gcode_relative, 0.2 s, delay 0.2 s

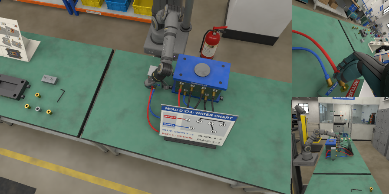R 514 58 126, -14 12 -98, 29 -94 -16, 9, tips 13 27 105, 16 48 106, 3 47 105. Base. Camera 1055 246 1268, -38 -17 -91, -26 96 -7

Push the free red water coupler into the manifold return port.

G91 G1 X-2.1 Y0.7 Z-0.8 A0.0 B0.0 C0.0 S0.0
M100 (thumb) 1.4 3.5 -2.2
M100 (index) -0.3 -2.1 -1.0
M100 (middle) -0.4 -1.4 -0.2
